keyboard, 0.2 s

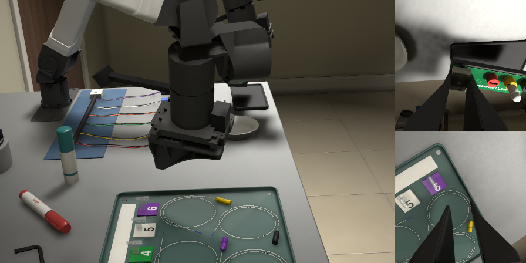R -66 359 705, -5 95 32, 30 -29 91, 26. L 61 367 1084, 23 97 7, 21 -12 97, 21. Camera 447, -2 42 91, 100 5 0

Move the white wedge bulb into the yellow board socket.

L> d18 f15 w17 k3 q9 j1 x10
